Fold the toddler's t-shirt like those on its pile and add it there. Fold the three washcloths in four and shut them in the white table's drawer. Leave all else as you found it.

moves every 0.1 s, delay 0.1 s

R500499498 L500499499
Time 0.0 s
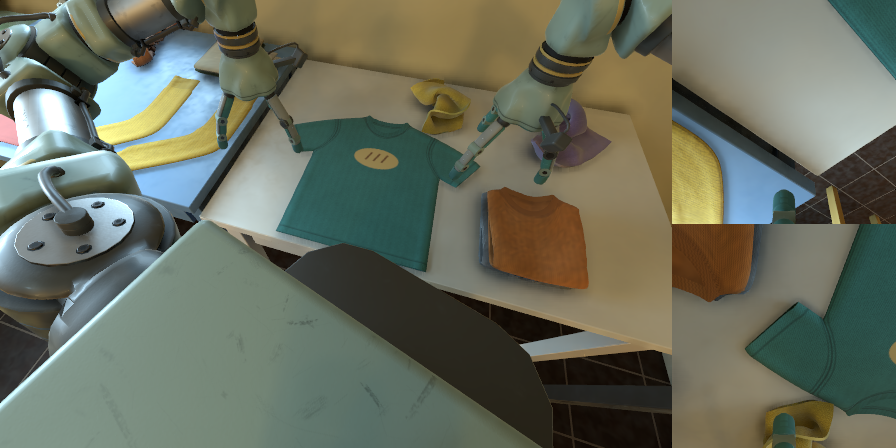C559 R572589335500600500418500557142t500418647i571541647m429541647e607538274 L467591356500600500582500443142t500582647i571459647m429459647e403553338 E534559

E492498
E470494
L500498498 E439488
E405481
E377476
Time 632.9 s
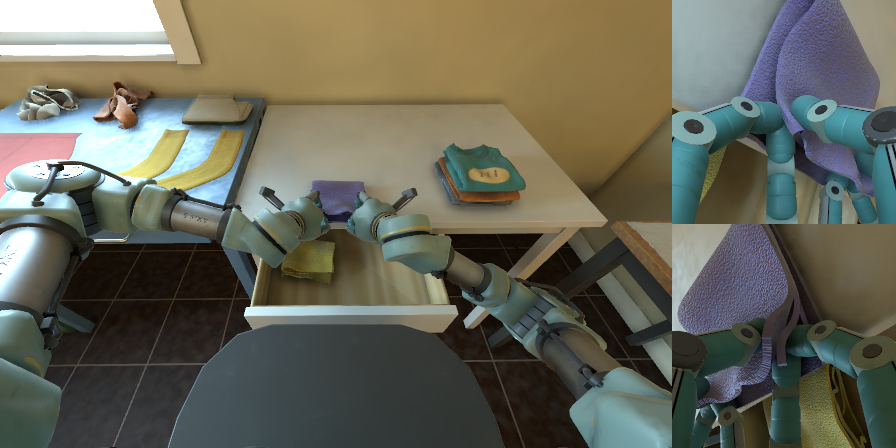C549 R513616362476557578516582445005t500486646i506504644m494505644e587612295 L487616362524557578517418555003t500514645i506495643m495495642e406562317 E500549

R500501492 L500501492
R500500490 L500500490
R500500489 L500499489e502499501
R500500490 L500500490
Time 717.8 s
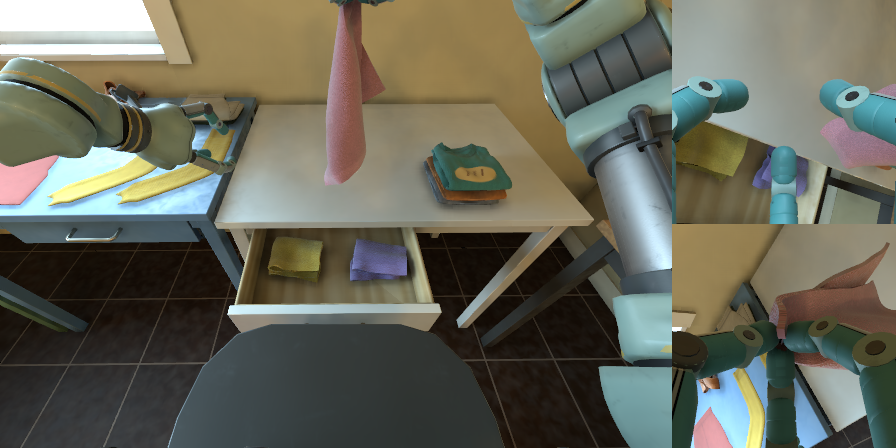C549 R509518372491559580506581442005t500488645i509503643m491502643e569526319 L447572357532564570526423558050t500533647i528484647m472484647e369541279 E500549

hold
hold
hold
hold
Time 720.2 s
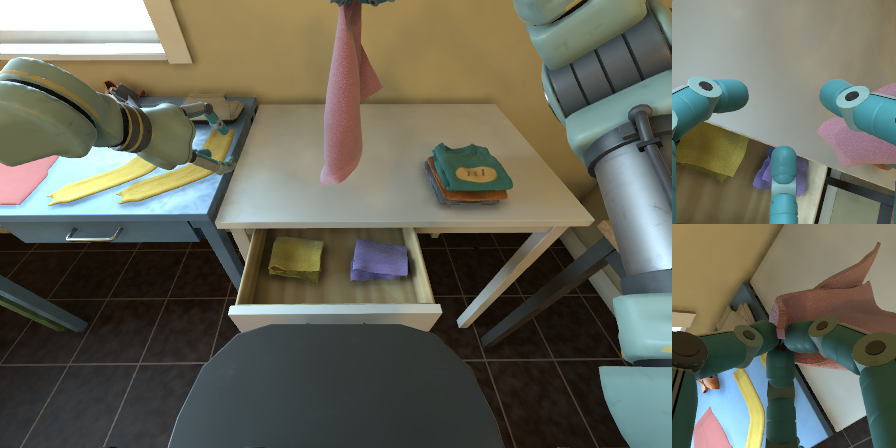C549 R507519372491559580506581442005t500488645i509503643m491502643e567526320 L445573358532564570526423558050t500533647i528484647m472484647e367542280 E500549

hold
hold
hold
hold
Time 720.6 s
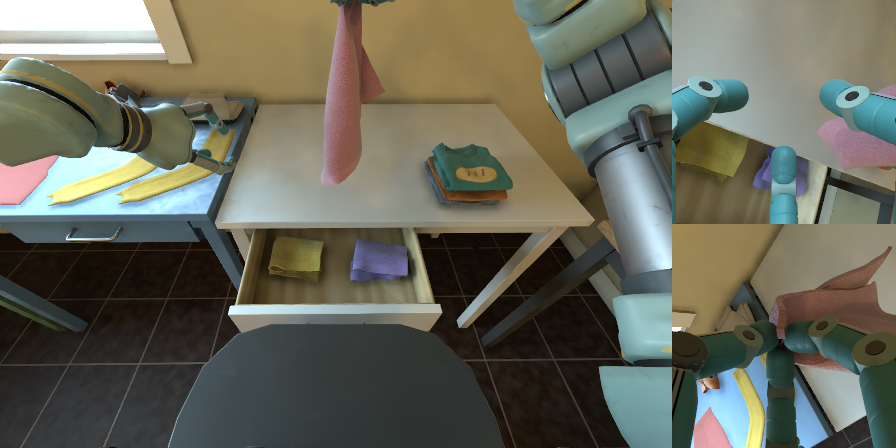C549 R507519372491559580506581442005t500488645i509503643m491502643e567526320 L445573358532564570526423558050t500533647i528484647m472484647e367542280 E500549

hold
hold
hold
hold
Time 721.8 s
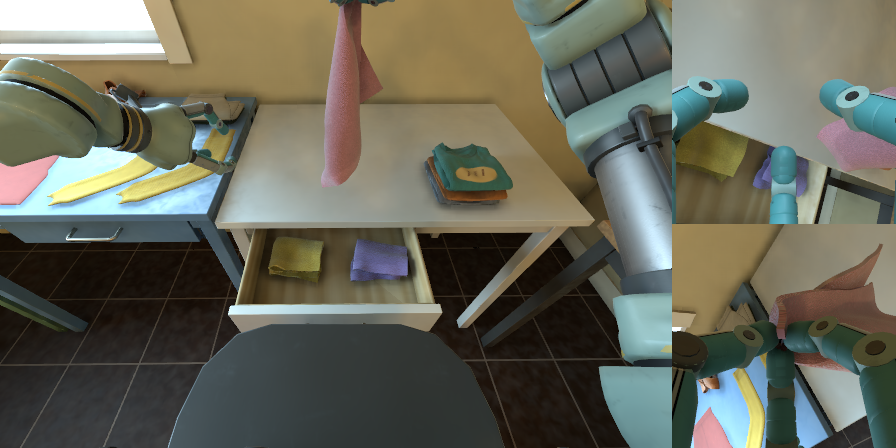C549 R507519372491559580506581442005t500488645i509503643m491502643e567526320 L445573358532564570526423558050t500533647i528484647m472484647e367542280 E500549

hold
hold
hold
hold
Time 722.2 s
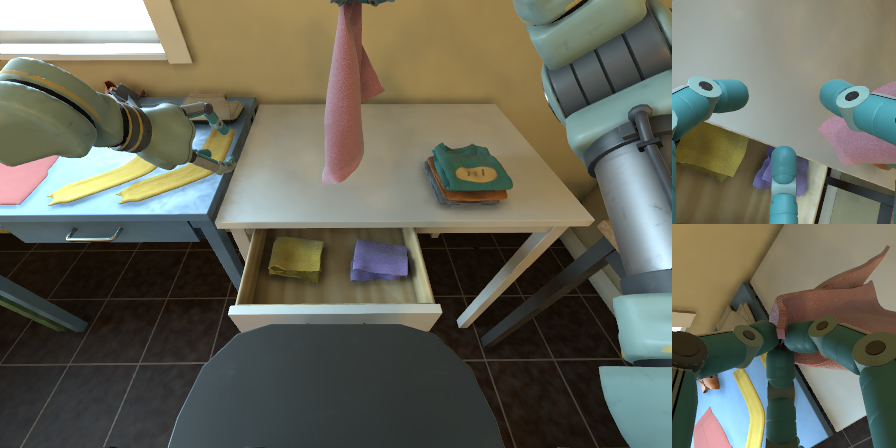C549 R507519372491559580506581442005t500488645i509503643m491502643e567526320 L445573358532564570526423558050t500533647i528484647m472484647e367542280 E500549

hold
hold
hold
hold
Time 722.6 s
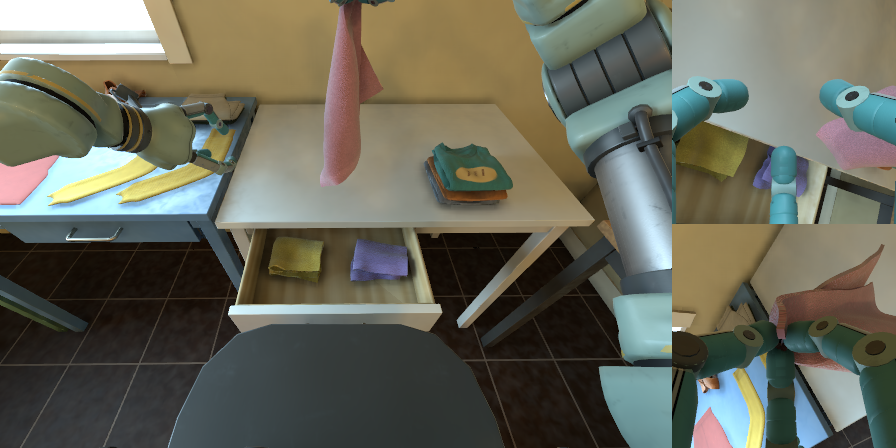C549 R507519372491559580506581442005t500488645i509503643m491502643e567526320 L445573358532564570526423558050t500533647i528484647m472484647e367542280 E500549

hold
hold
hold
hold
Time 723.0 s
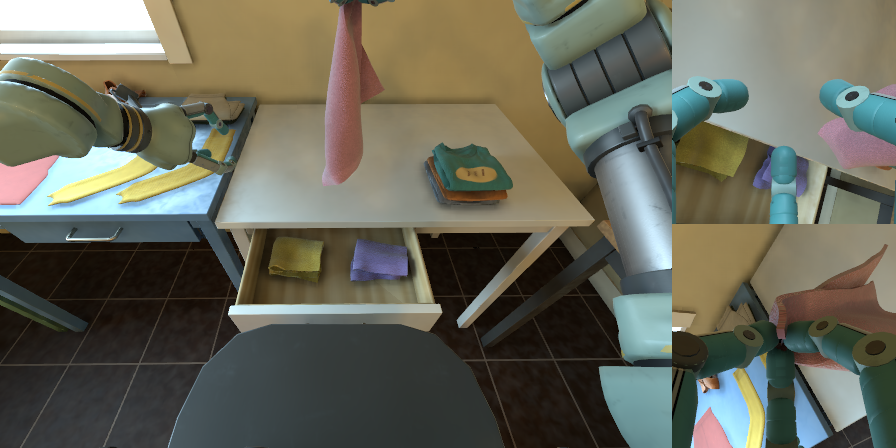C549 R507519372491559580506581442005t500488645i509503643m491502643e567526320 L445573358532564570526423558050t500533647i528484647m472484647e367542280 E500549

hold
hold
hold
hold
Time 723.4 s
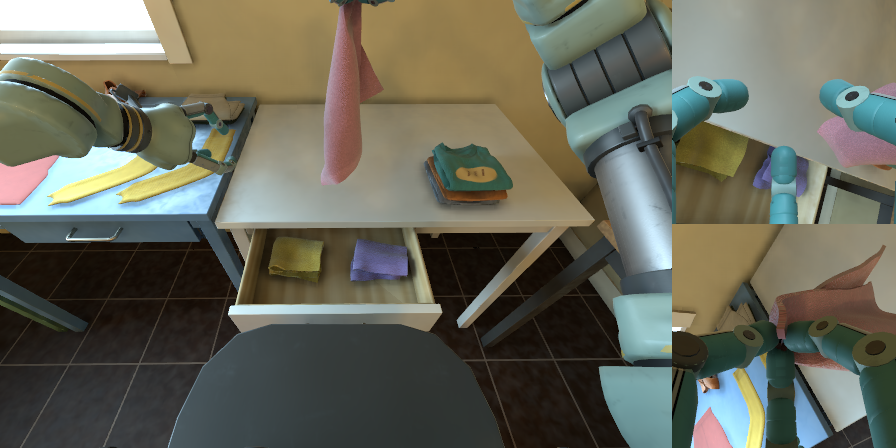C549 R507519372491559580507581442005t500488645i509503643m491502643e567526320 L445573358532564570526423558050t500533647i528484647m472484647e367542280 E500549

hold
hold
hold
hold
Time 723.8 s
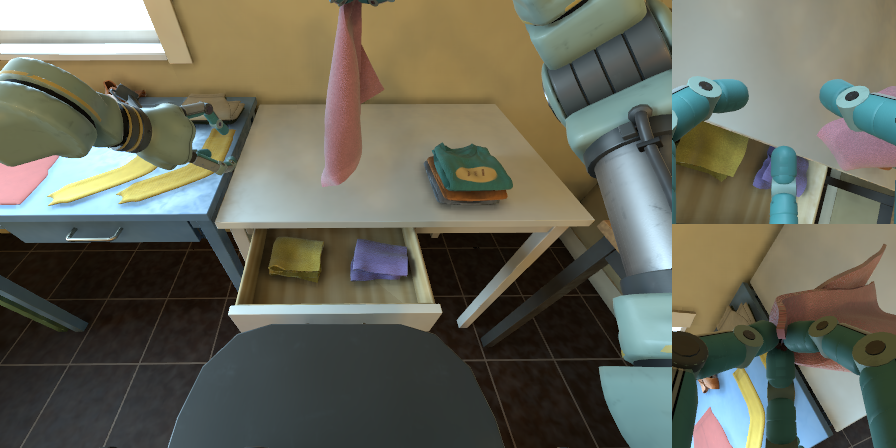C549 R507519372491559580507581442005t500488645i509503643m491502643e567526320 L445573358532564570526423558050t500533647i528484647m472484647e367542280 E500549

hold
hold
hold
hold
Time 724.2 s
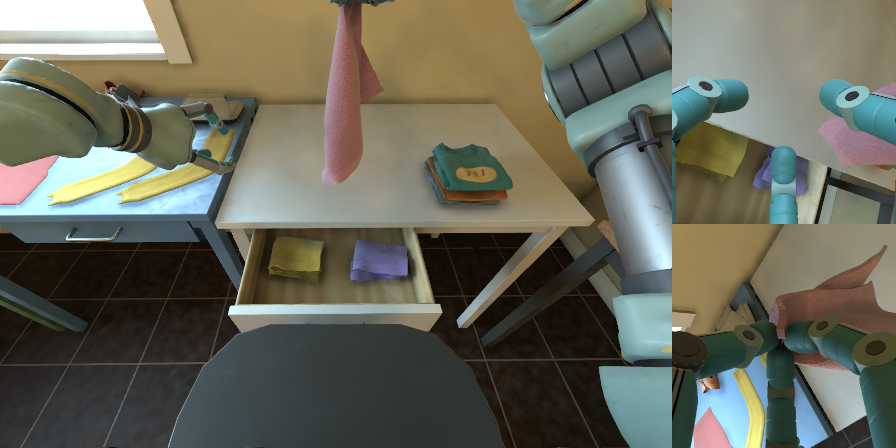C549 R507519372491559580506581442005t500488645i509503643m491502643e567526320 L445573358532564570526423558050t500533647i528484647m472484647e367542280 E500549

hold
hold
hold
hold
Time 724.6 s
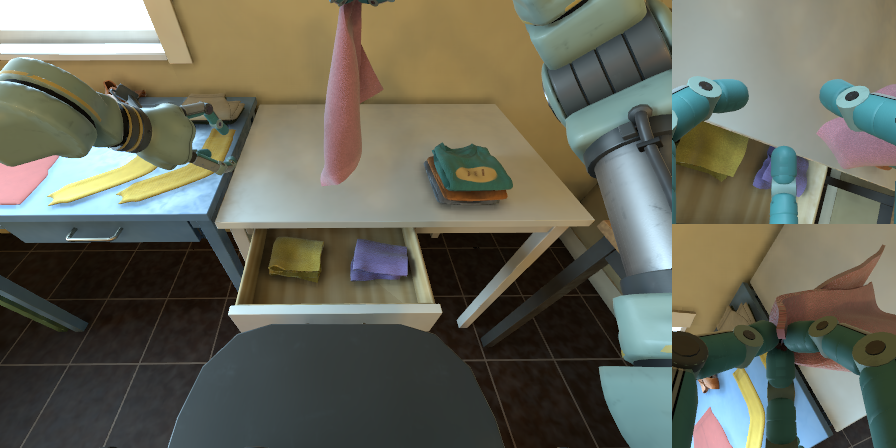C549 R507519372491559580506581442005t500488645i509503643m491502643e567526320 L445573358532564570526423558050t500533647i528484647m472484647e367542280 E500549

hold
hold
hold
hold
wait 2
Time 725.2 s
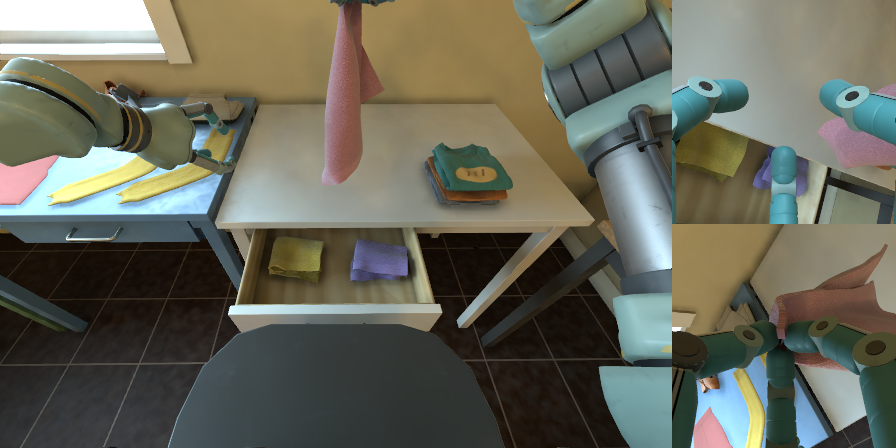C549 R507519372491559580506581442005t500488645i509503643m491502643e567526320 L445573358532564570526423558050t500533647i528484647m472484647e367542280 E500549

hold
hold
R502499498500502501500
R502499498499503503500
R502499498498506505500
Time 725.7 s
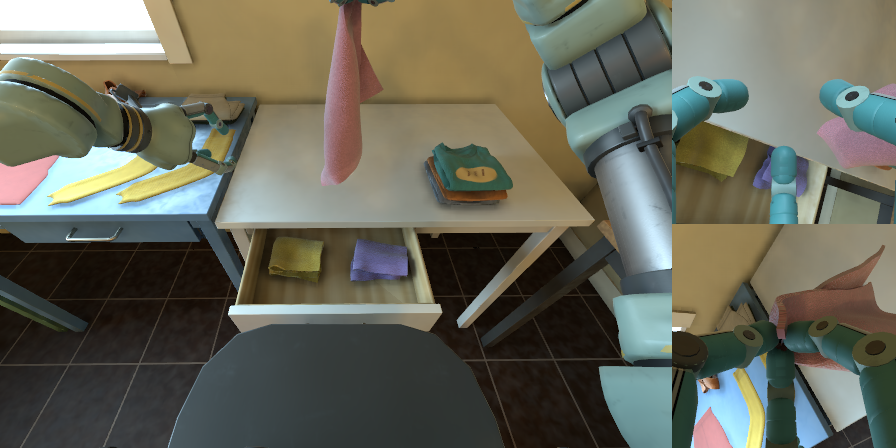C549 R507519372491559580506581442005t500488645i509503643m491502643e567526320 L445573358532564570526423558050t500533647i528484647m472484647e367542280 E500549

R502500498497508507500
R503500498496510509500
R503500498495511511500
R503501498495513511500
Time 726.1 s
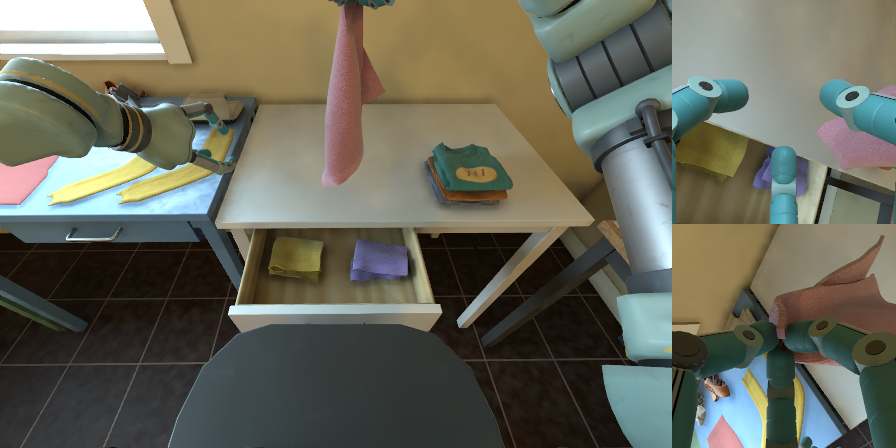C549 R507519372494561579495579439005t500488645i509503644m491502643e567524319 L445573358532564570526423558050t500533647i528484647m472484647e367542280 E500549

R503501498495513511500
R503501498495513511500
R503501498495513512500
R503501498495513512500
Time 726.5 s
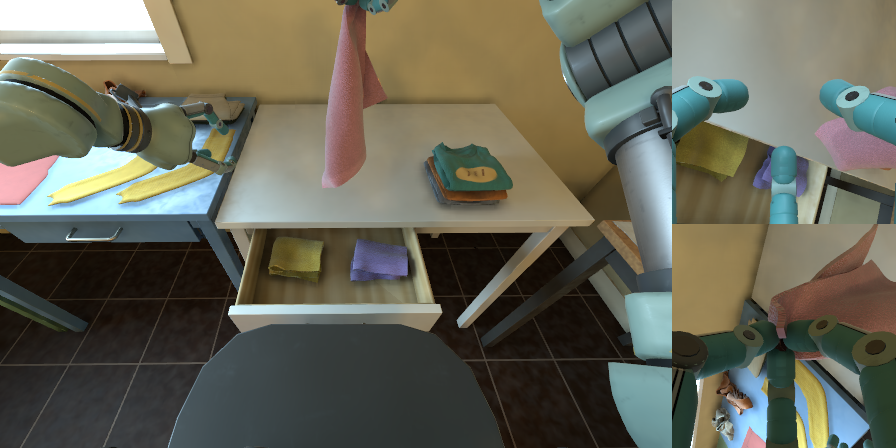C549 R508520372497565576476573437005t500488645i509503644m492503643e567520317 L445573358532564570526423558050t500533647i528484647m472484647e367542280 E500549

R503501498495513511500
R504500498495513511500
R503500498495512511500
R503500498495513512500
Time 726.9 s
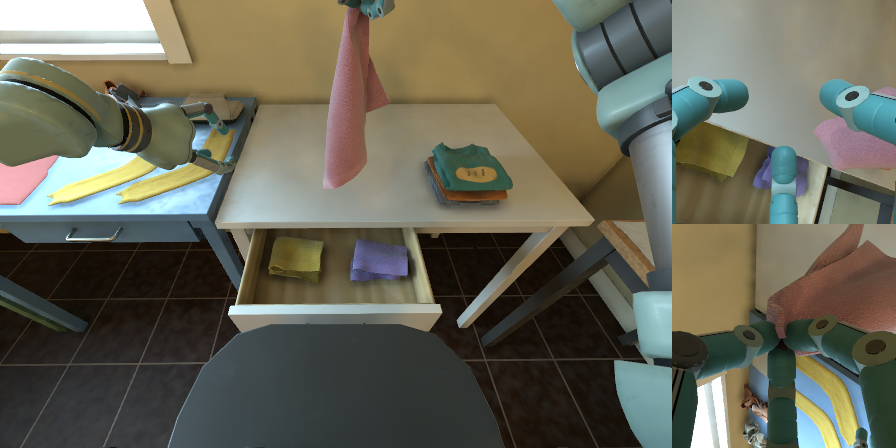C549 R509521372500569572456565438005t500488645i510503644m492503643e567516316 L445573358532564570526423558050t500533647i528484647m472484647e367542280 E500549

R503501498495513511500
R504501498495513511500m511495494
R503501498496513511500
R503500498496513511500t500509496e498498499
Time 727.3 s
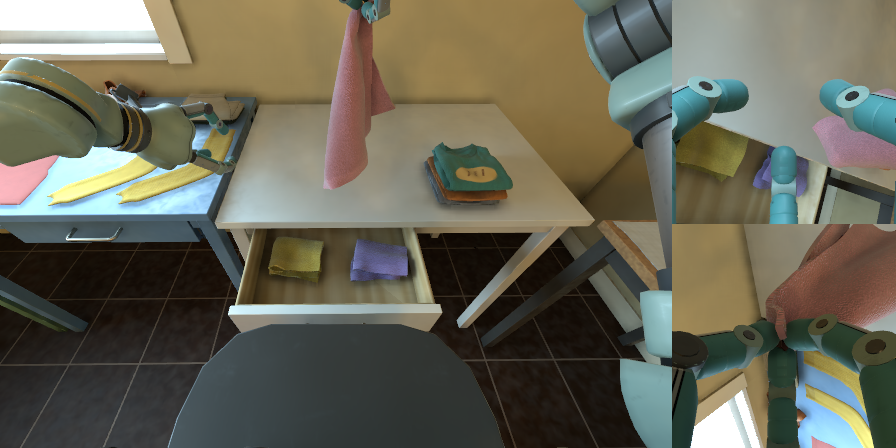C549 R509522372501573568439554442005t500488645i510503644m492503643e567513315 L445573358532564570526423558050t500533647i528484647m472484647e367542280 E500549

R503500498497514511500i486495493
R503501498497514511500
R503501498497514511500t500509495m511495493
R504500498497514511500
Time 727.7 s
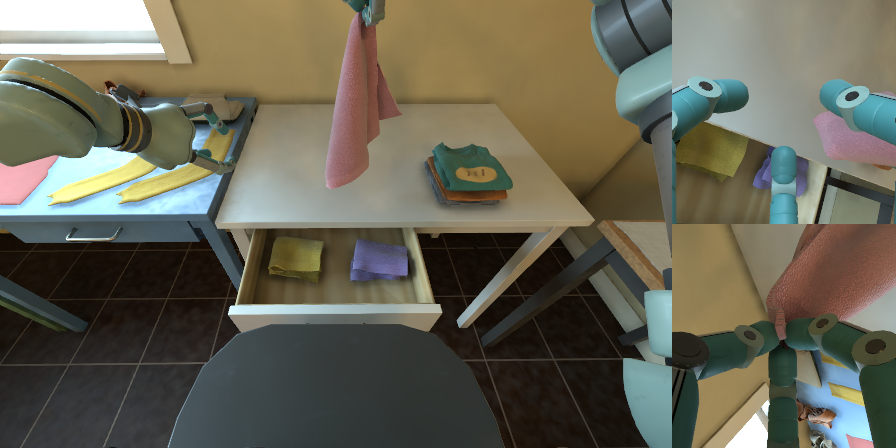C549 R510523371502576565424543452005t500488645i510503644m493503644e567511314 L445573358532564570526423558050t500533647i528484647m472484647e367542280 E500549

R504500498497514511500m511494493
R504501498497514511500
R504501498497513511500
R503501498497513511500
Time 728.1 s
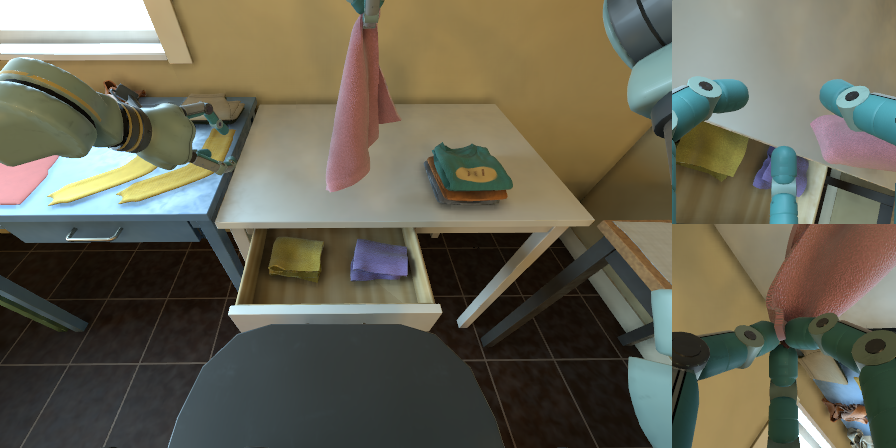C549 R511523371502579561412530464005t500489645i511502644m493504644e568509312 L445573358532564570526423558050t500533647i528484647m472484647e367542280 E500549

R503500498497514511500
R504500498497514511500t500509495
R504500498497514511500
R504501498497514511500
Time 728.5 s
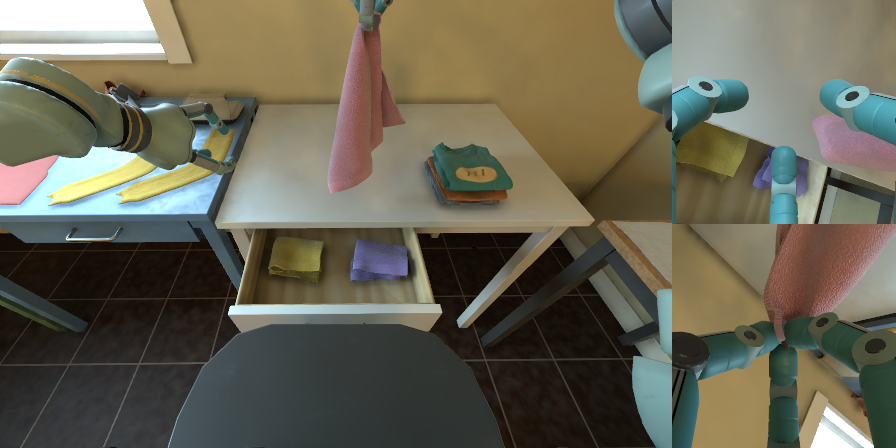C549 R511524371502581558404517478004t500489645i511502644m493504644e568507311 L445573358532564570526423558050t500533647i528484647m472484647e367542280 E500549

R504501498497514510500
R503500498497514510500
R503500498497514511500
R503500498497514511500
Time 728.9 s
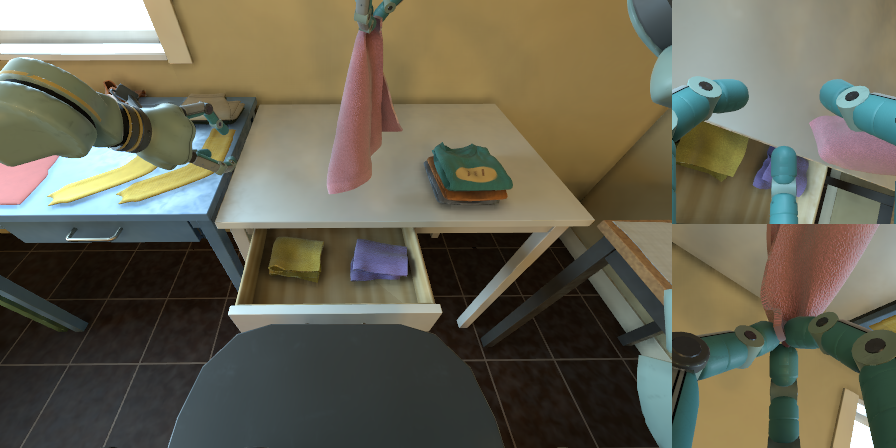C549 R512525371501584555400505494004t500489645i511502644m493504644e569506310 L445573358532564570526423558050t500533647i528484647m472484647e367542280 E500549

R504501498498514511500
R504501498498514510500e501502501
R504501498498514510500
R503500498497514510500
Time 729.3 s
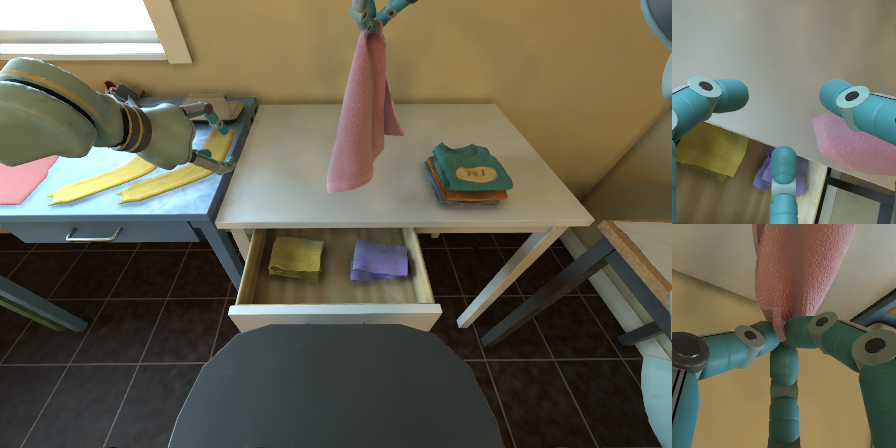C549 R513526370499585552401492511004t500489645i511502644m494504644e570505309 L445573358532564570526423558050t500533647i528484647m472484647e367542280 E500549

R503500498497515509500
R503500498498515508500
R504500498498516508500
R504500498498516508500
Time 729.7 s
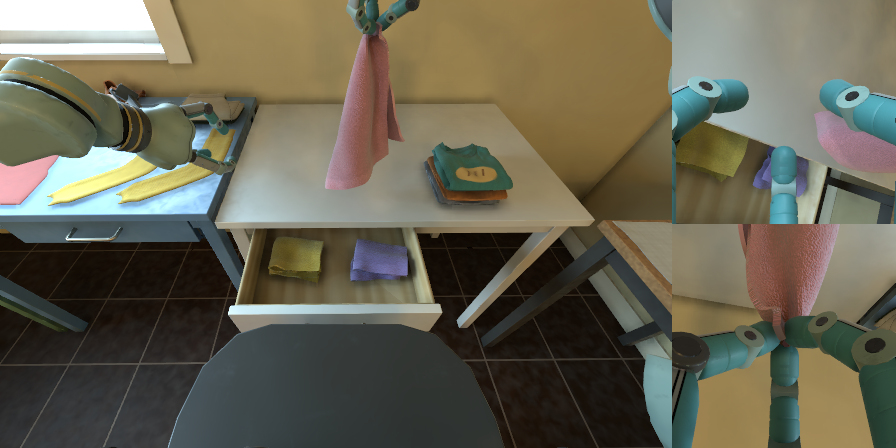C549 R514526370499587550406482529004t500489645i511502644m494504643e570504309 L445573358532564570526423558050t500533647i528484647m472484647e367542280 E500549

R504500498497516509500
R503500498497515509500
R503500498498515509500
R504500498498516508500
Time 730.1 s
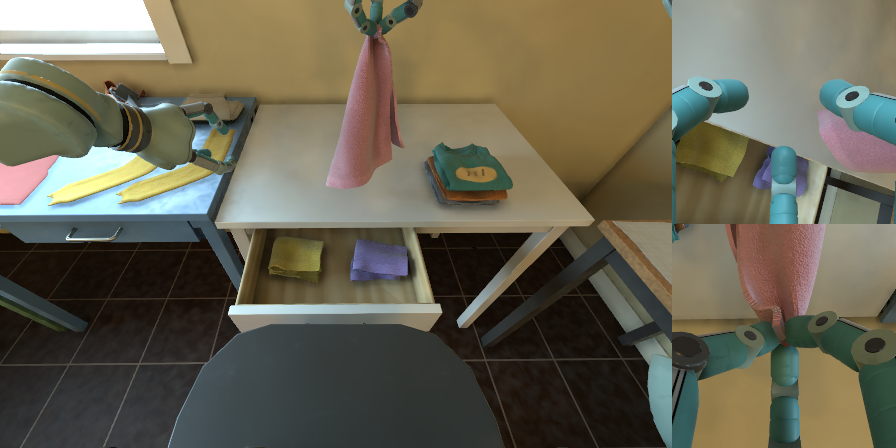C549 R514527370499588547415474546004t500489645i511501644m494504643e570502308 L445573358532564570526423558050t500533647i528484647m472484647e367542280 E500549

R504501498498516508500
R504501498498516508500
R503500498498515508500
R504500498498515509500
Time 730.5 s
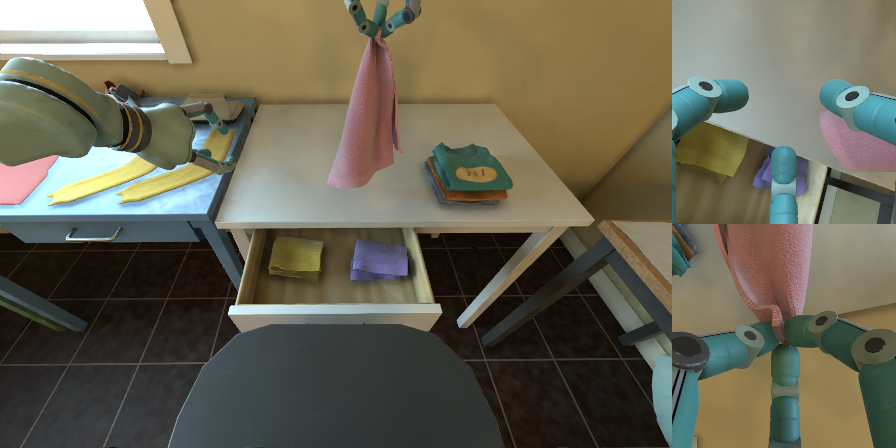C549 R515527370499589545428468562004t500489645i512501644m494504643e570501306 L445573358532564570526423558050t500533647i528484647m472484647e367542280 E500549

R504500497497515509500
R504500498497516509500
R503500498497516508500
R503500498498514507500
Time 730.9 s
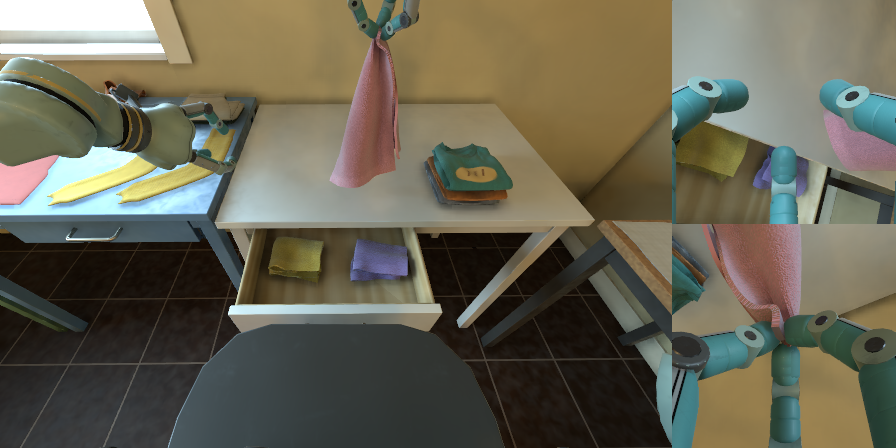C549 R516528369498590543445463575004t500489645i512501644m495505643e571499305 L445573358532564570526423558050t500533647i528484647m472484647e367542280 E500549

R503500498499513506500
R503500498499510505500
R502500498499507504500
R502499498499504503500
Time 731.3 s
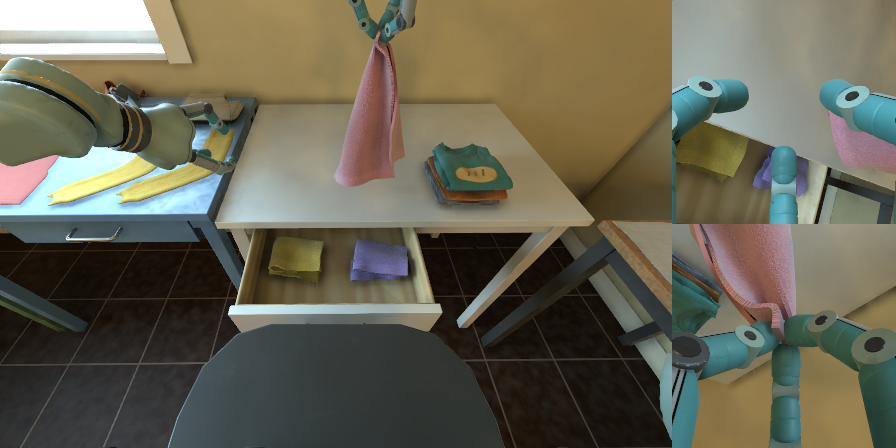C549 R517528369498591541460461583004t500489645i512501644m495505643e571498304 L445573358532564570526423558050t500533647i528484647m472484647e367542280 E500549

hold
hold
hold
R501499499
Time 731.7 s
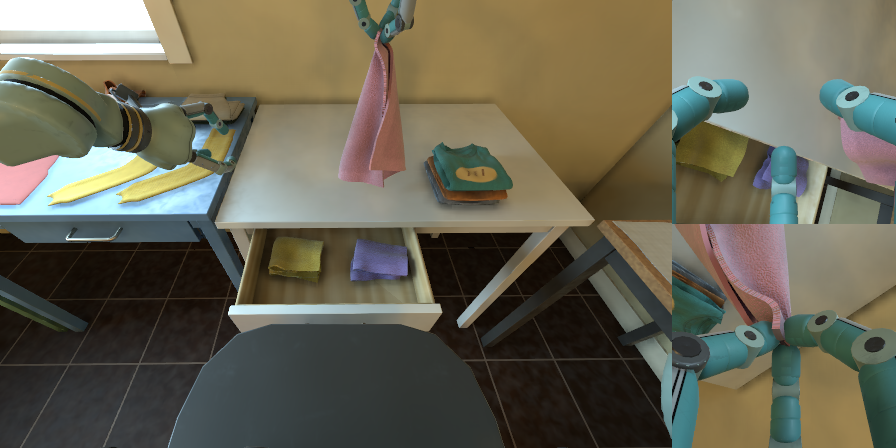C549 R517529369497591540464461585004t500489645i512501644m495505643e571498304 L445573358532564570526423558050t500533647i528484647m472484647e367542280 E500549

hold
hold
hold
hold
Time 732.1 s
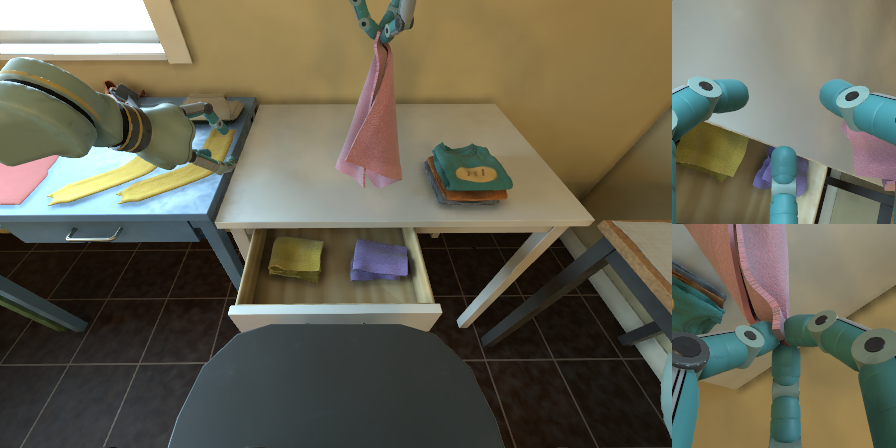C549 R517529369497591540464461585004t500489645i512501644m495505643e571498304 L445573358532564570526423558050t500533647i528484647m472484647e367542280 E500549

hold
hold
hold
hold
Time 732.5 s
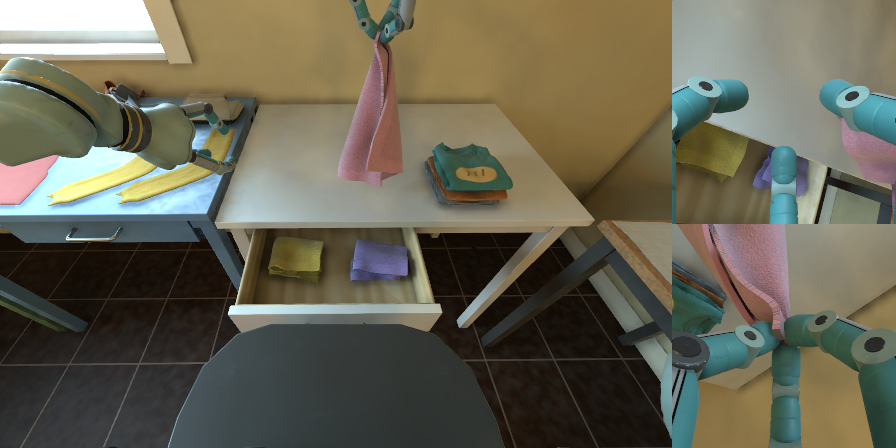C549 R517529369497591540464461585004t500489645i512501644m495505643e571498304 L445573358532564570526423558050t500533647i528484647m472484647e367542280 E500549

hold
hold
hold
hold
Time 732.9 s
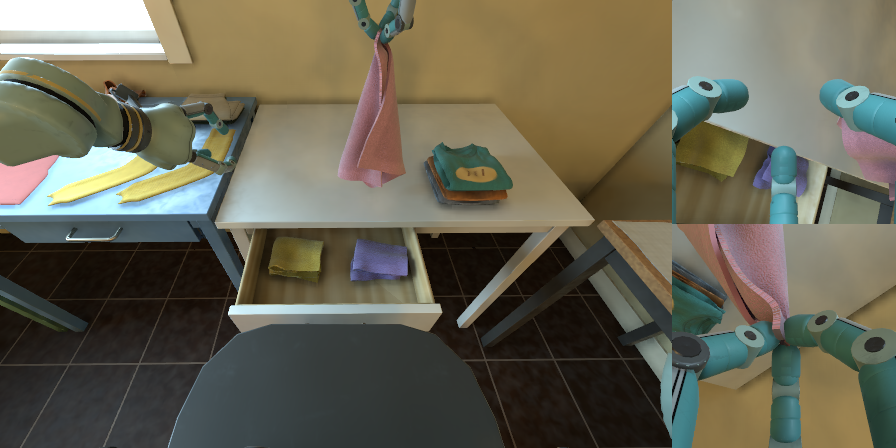C549 R517529369497591540464461585004t500489645i512501644m495505643e571498304 L445573358532564570526423558050t500533647i528484647m472484647e367542280 E500549

hold
hold
hold
hold
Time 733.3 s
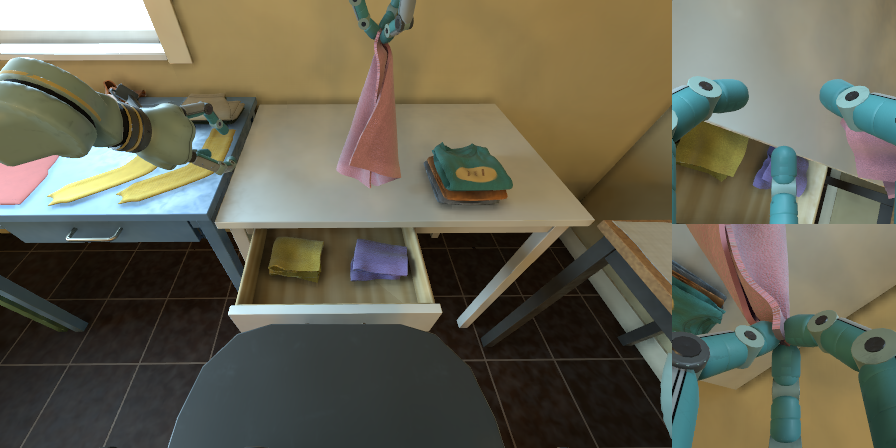C549 R517529369497591540464461585004t500489645i512501644m495505643e571498304 L445573358532564570526423558050t500533647i528484647m472484647e367542280 E500549

hold
hold
hold
hold
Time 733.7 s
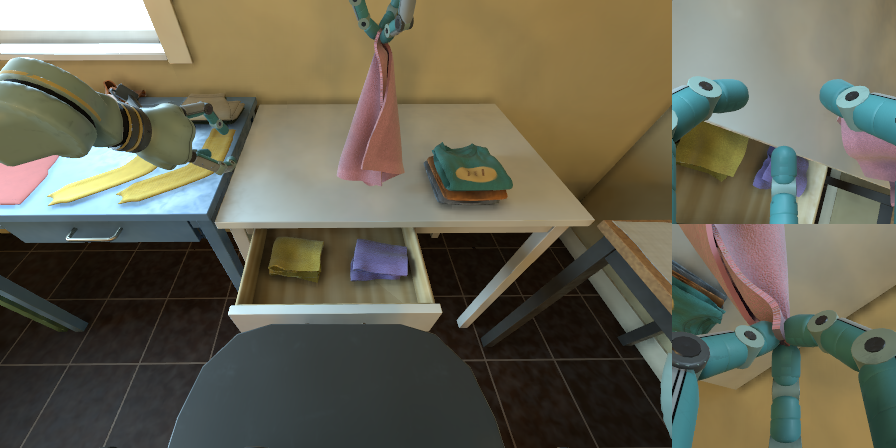C549 R517529369497591540464461585004t500489645i512501644m495505643e571498304 L445573358532564570526423558050t500533647i528484647m472484647e367542280 E500549

hold
hold
hold
hold
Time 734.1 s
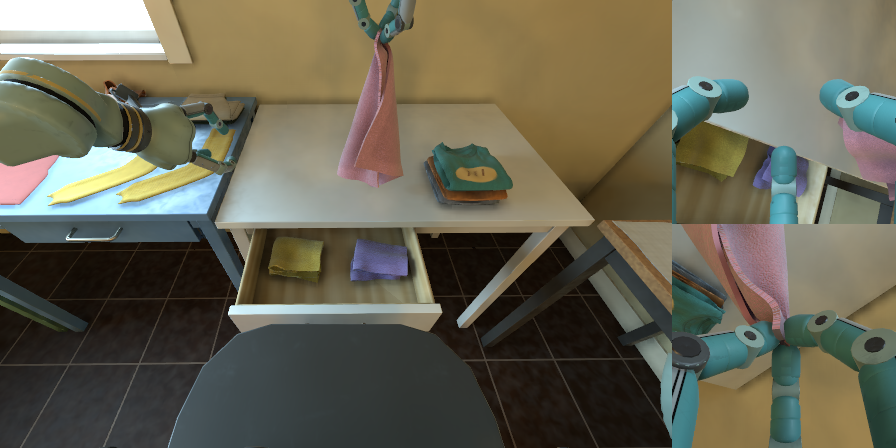C549 R517529369497591540464461585004t500489645i512501644m495505643e571498304 L445573358532564570526423558050t500533647i528484647m472484647e367542280 E500549

hold
hold
hold
hold
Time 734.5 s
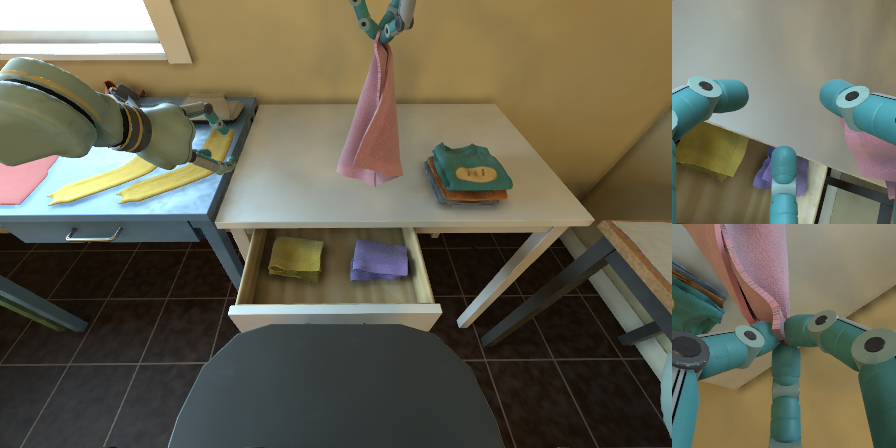C549 R517529369497591540464461585004t500489645i512501644m495505643e571498304 L445573358532564570526423558050t500533647i528484647m472484647e367542280 E500549

hold
hold
hold
hold
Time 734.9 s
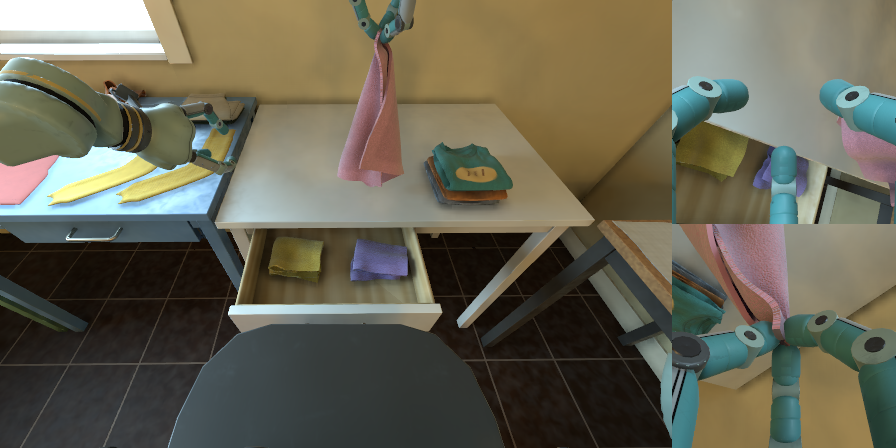C549 R517529369497591540464461585004t500489645i512501644m495505643e571498304 L445573358532564570526423558050t500533647i528484647m472484647e367542280 E500549

hold
hold
hold
hold
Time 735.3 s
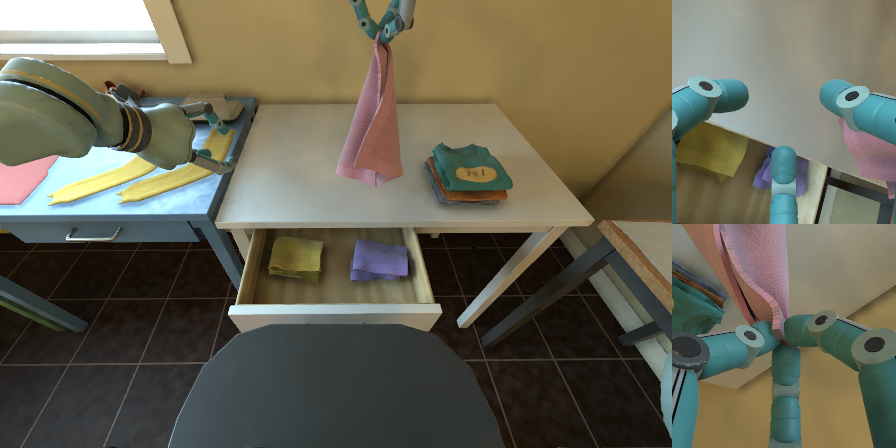C549 R517529369497591540464461585004t500489645i512501644m495505643e571498304 L445573358532564570526423558050t500533647i528484647m472484647e367542280 E500549

hold
hold
hold
hold
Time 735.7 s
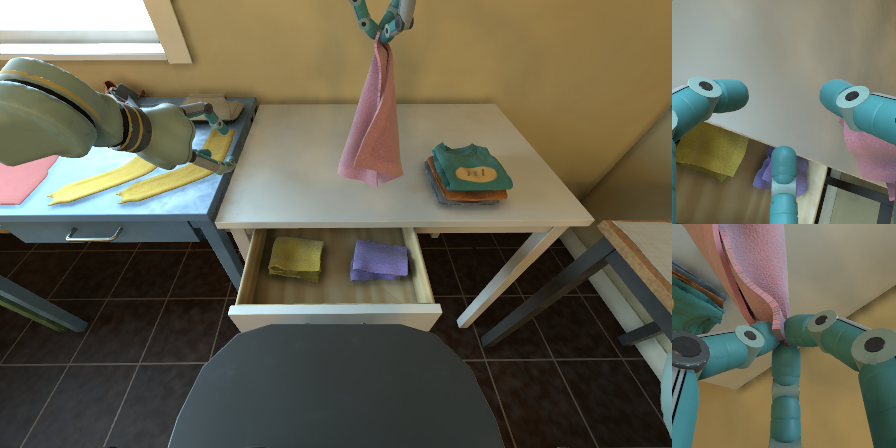C549 R517529369497591540464461585004t500489645i512501644m495505643e571498304 L445573358532564570526423558050t500533647i528484647m472484647e367542280 E500549

hold
hold
hold
hold
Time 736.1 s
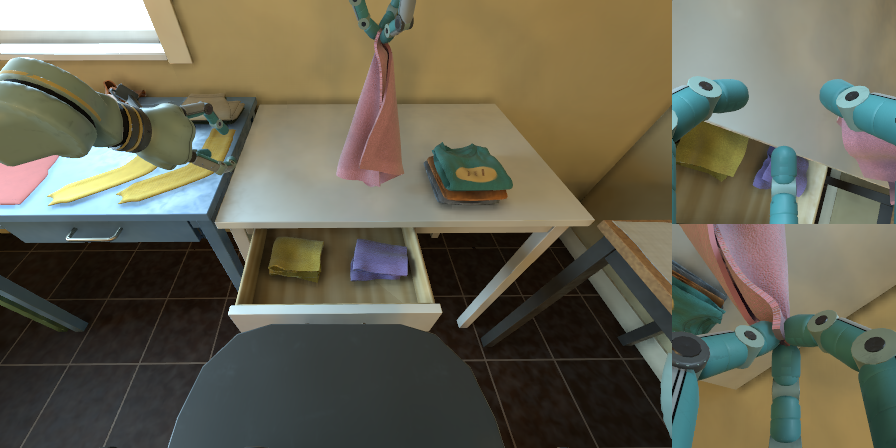C549 R517529369497591540464461585004t500489645i512501644m495505643e571498304 L445573358532564570526423558050t500533647i528484647m472484647e367542280 E500549

hold
hold
hold
hold
